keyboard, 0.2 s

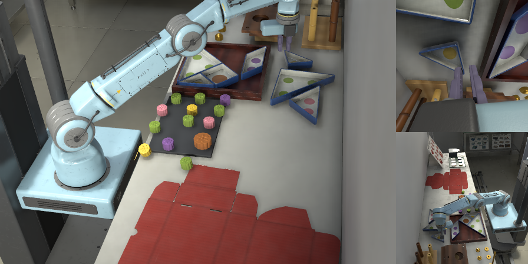R 221 882 1451, 0 100 1, -100 0 -7, 13. Camera 942, -4 64 77, 100 6 0

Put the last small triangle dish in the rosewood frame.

> d3 f4 w2
